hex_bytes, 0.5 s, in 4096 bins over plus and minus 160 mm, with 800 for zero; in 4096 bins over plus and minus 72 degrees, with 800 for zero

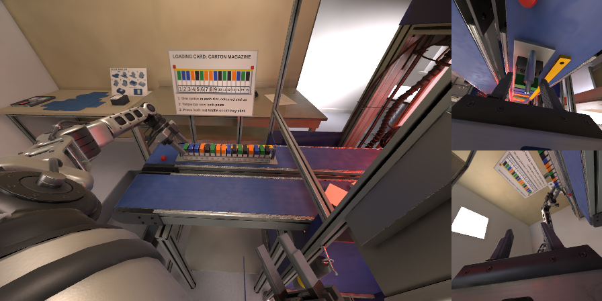R 90 319 111, -41 -26 88, -47 88 4, 57. L -189 413 555, 60 80 -3, 5 0 100, 56. Base. Head 36 38. Camera 1373, 0 61 79, 100 0 0

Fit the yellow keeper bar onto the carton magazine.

8008008008008008007B47987FF63B80B8387D67DA800800800800800
